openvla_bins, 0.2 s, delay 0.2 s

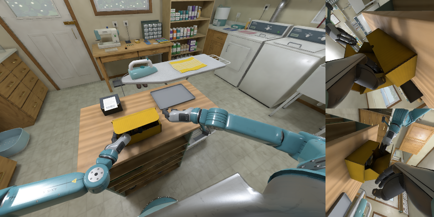R 37 13 547, -30 -29 91, -95 14 -27, 14, tips 15 32 124, 22 62 126, 4 60 125. L -219 104 532, -53 -45 72, -84 41 -36, 0, tips 16 -41 123, 20 -55 125, 4 -54 124. Base. Head -20 46. Camera 556, 0 -69 -72

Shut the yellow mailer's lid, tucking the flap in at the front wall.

101 119 130 78 130 126 1 128 130 129 128 125 128 128 125 128 128 128 128 128 128 128 0 128 128 128 128 128 128 128 128 128 128 128 128 128 128
